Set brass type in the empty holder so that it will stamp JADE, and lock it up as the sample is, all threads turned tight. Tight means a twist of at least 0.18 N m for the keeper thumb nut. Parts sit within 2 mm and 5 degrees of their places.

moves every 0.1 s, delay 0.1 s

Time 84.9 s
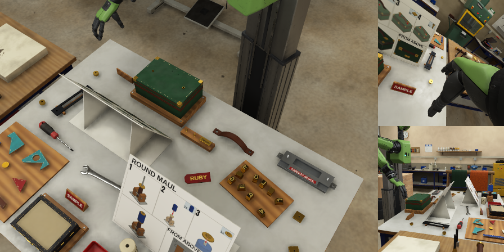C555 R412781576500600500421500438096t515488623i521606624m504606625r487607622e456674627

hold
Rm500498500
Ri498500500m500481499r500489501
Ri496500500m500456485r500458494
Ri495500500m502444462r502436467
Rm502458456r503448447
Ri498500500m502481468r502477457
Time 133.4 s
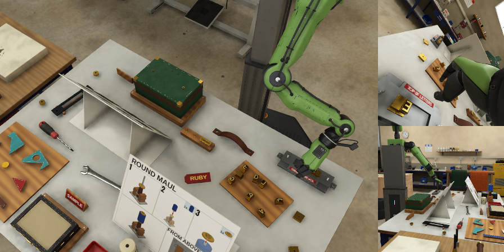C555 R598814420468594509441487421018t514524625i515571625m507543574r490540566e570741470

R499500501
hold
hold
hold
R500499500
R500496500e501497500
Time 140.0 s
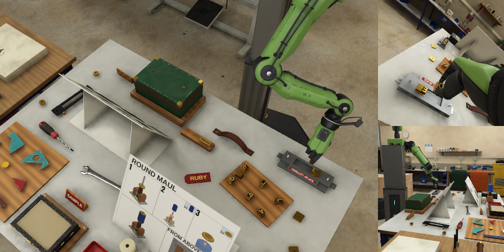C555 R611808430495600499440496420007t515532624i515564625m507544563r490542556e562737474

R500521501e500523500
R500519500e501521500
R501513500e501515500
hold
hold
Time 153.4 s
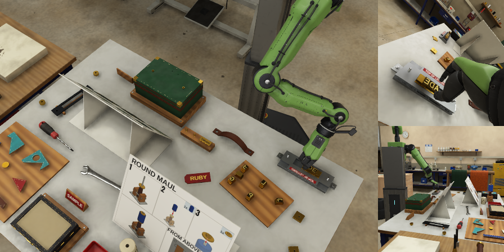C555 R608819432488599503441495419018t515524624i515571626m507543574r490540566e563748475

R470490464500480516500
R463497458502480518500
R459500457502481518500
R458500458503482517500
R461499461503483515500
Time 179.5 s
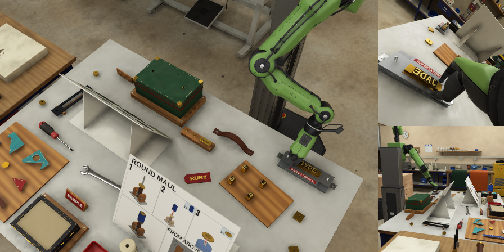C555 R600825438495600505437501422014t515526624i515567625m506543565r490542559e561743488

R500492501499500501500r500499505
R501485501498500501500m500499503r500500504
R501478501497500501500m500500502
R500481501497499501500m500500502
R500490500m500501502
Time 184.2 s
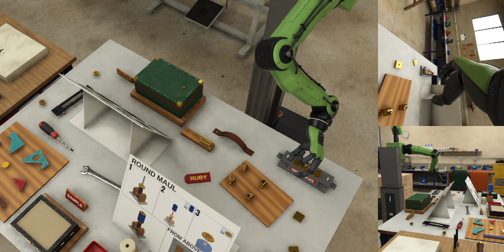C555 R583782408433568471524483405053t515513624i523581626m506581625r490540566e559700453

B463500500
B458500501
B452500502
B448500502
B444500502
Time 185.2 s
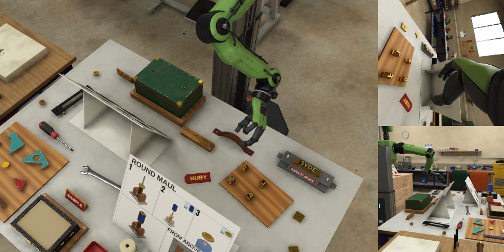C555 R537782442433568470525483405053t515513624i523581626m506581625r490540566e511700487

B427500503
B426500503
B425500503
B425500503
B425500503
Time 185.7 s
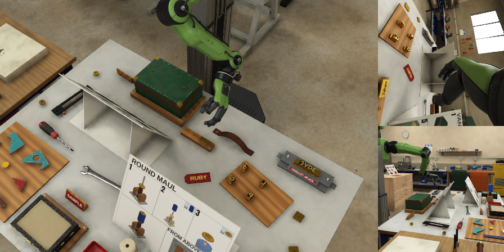C555 R508782462433568469526483405053t515513624i523581626m506581625r490540566e485700505

B425500503
B426500503
B429500503
B431500503
B433500503
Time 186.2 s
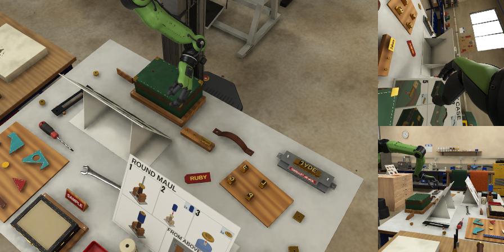C555 R474782485434568468527483405053t515513624i523581626m506581625r490540566e448700530

B436500503
B440500502
B443500502
B447500502
B452500502
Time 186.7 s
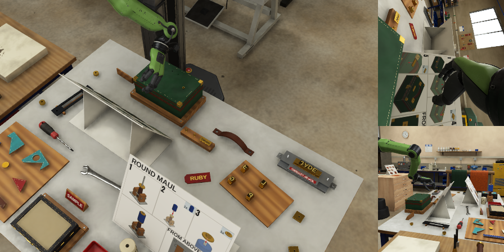C555 R451782501434568468528483406053t515513624i523581626m506581625r490540566e426700544

B457500502
B462500501
B467500501
B473500501
B479500501
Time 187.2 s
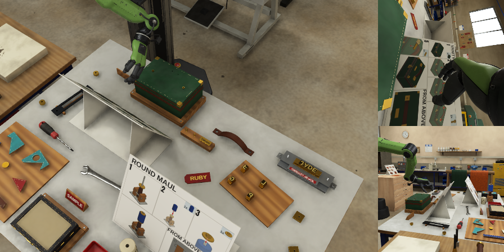C555 R434782512434568468528483406053t515513624i523581626m506581625r490540566e408700556

B484500500
B490500500
hold
hold
hold
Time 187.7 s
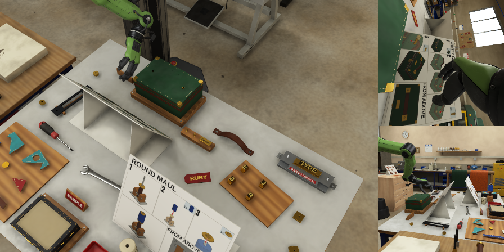C555 R430782516434568467529482406053t515513624i523581626m506581625r490540566e402700560

R501502500
R499508501e500508500
R499516501e500516500
R500524500e499522501
R501528499e498526503
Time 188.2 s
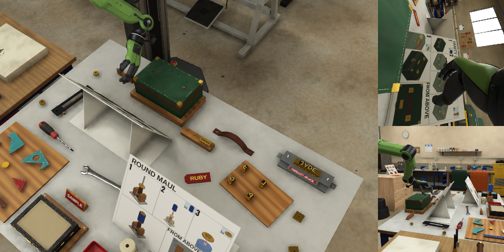C555 R430787516434568468529483406053t515513624i523581626m506581625r490540566e402703560

R502528500e497527503
R501525501e499524501
R501523501e500522500
R501519500e502519498
R501511500e502512498
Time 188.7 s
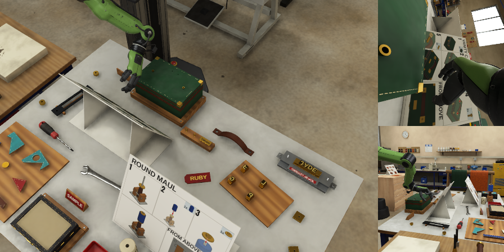C555 R430800515435569468528483406053t515513624i523581626m506581625r490540566e402716560

hold
hold
hold
hold
R502500500500499500500
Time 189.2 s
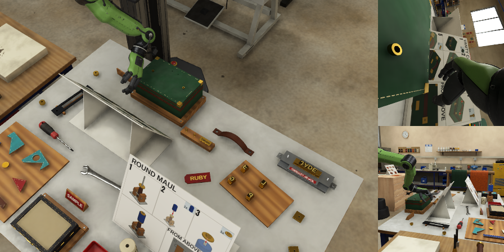C555 R430802515434568467529483406053t515513624i523581626m506581625r490540566e402719560

R511495502502494503500
R524489503504487507500
R538485504506479509500
R549484503507474510500
R555487497507472506500
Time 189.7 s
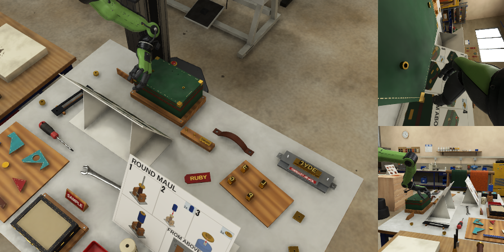C555 R442797516436564457551493414053t515513624i523581626m506581625r490540566e407715556

R557492489507473501500
R556497481508476495500
R553499475509478491500
R547500474511481489500
R541499474512483488500
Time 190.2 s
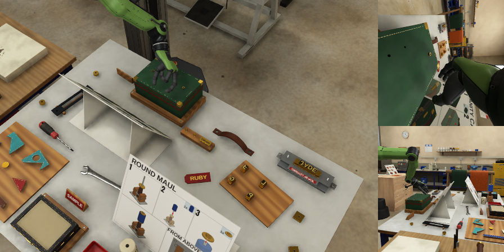C555 R471794507462573443583499444053t515513624i523581626m506581625r490540566e417705549

R534499477513484488500
R525498481514486489500
R516498485515487490500
R509497488516487491500
R503497492517487492500
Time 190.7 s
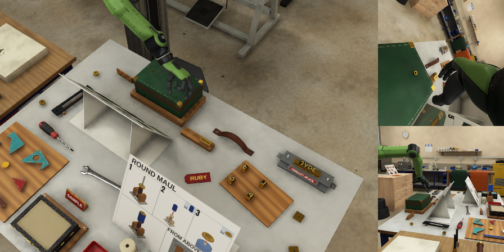C555 R487794497492590458595494468053t515513624i523581626m506581625r490540566e422699548

R496496496517488494500
R489496500518488496500
R482495504518488497500
R475494507518489497500
R468494509519489498500
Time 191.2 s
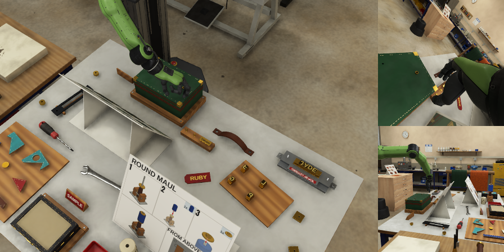C555 R482792497507599488599491488053t515513624i523581626m506581625r490540566e422699547

R460492511519490499500
R454489512519491500500
R448487514518491500500
R443487515517492500500
R441486515515494500500
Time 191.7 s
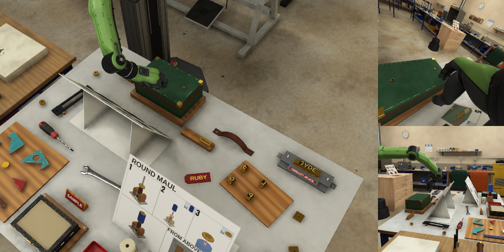C555 R455786506509596525599490503053t515513624i523581626m506581625r490540566e419704549

R441486515513496500500
R440487516510498499500
R440487517508500499500
R440487518506501499500
R440488519504502499500
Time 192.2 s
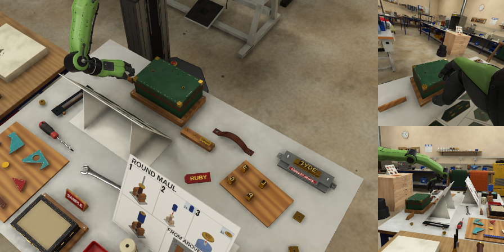C555 R426780514510591540599487504053t515513624i523581626m506581625r490540566e413710552

R441491521502504499500
R441494523501506500500
R441497524498508501500
R442501524496509502500
R443508525494511504500
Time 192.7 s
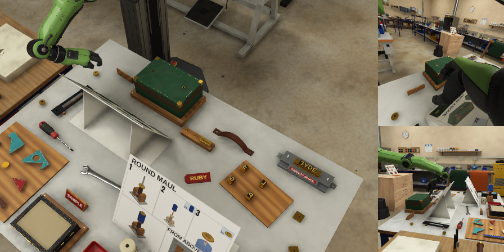C555 R395776525516591539599486493053t515513624i523581626m506581625r490540566e402717560

R444515523492514506500
R448524518491516509500
R453533511490518512500
R462542498489519514500
R473549487489520514500
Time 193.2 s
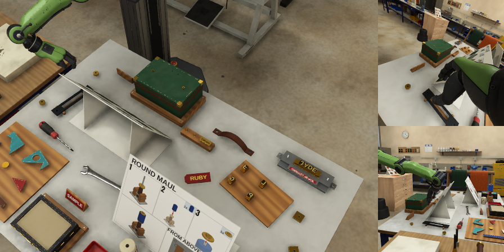C555 R365791533508598517593499463053t515513624i523581626m506581625r490540566e390728574

R486554478488519512500
R497555473488518509500
R506550475489516506500
R511543480491513504500
R511532486493509502500
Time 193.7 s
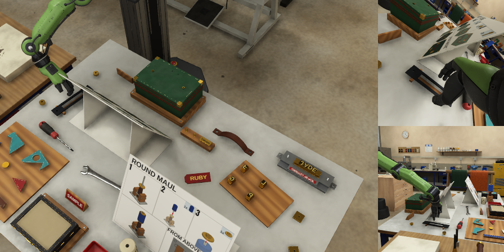C555 R363816523497600500578502437053t515513624i523581626m506581625r490540566e390735578

R509521491495506501500
R504510495
hold
hold
R501500500
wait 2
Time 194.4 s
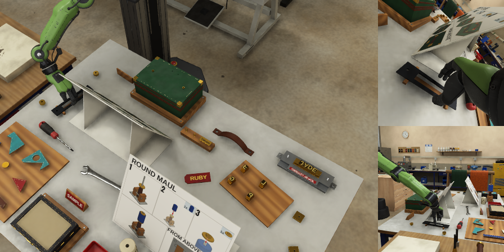C555 R366823519495600494573500432053t515513624i523581626m506581625r490540566e391739579

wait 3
R504502505501500498500
R507505508502500497500
R505510507
R502512503499501501500t500504500i500496500m500496500
R501510501499501502500t500505500i500490500m500490500
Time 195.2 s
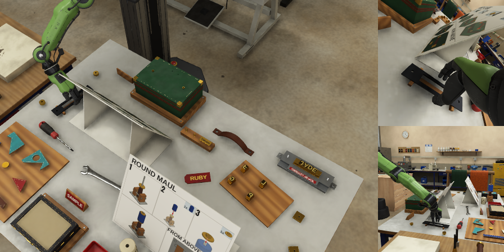C555 R368827521498600496573499431053t515513624i523581626m506581625r490540566e391740580

R501506500499501501500i500495500m500495500
Rt500504500i500494500m500495500
Rt500504500i500499500m500501500
hold
R500500500t500505499i500495499m500497499
R500499500t501519496i499488497m500489497r500500498
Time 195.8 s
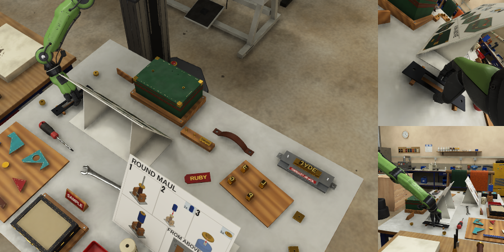C555 R368829521496600495572499431040t515519624i524574626m506575625r490540566e391741581

R500496500501499500500t503532490i498481495m499483494r500500497
R500491500502499499500t503535488i498480494m499483494
R500482499502498497500t503534489i498481495m499484495r500500497
R497474498503497496500t503531490i498482495m500485495r500500497
R484466494503498502500t503527492i498485496m500487496
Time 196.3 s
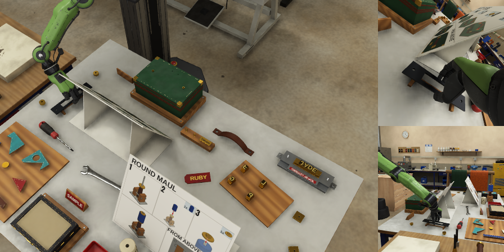C555 R368824521499600497574498432036t515521624i524571625m506572625r490540562e391739580

R470462488502500510500t502522494i499488497m500490497r500500497
R465462479499503514500t501517496i499490498m499492498
R467465472495506515500t501513498i499492499m499494499r500501497
R470467466492509515500t501511498i499493499m500495499
R473468462489510515500t501510499i499493499m500495499r500501498
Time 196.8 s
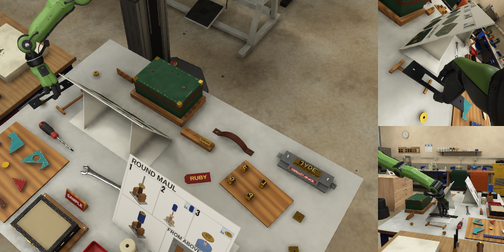C555 R351805511480598496569511428037t515519624i524572626m506572625r490541558e391731575

R477468459487511514500i500494499m500496499r500501499
R481467458486511513500t501512498i500493499m500495499
R486465458485510511500t501513497m500495498r500501499
R493463458485509509500
R504462458486507505500t500511498
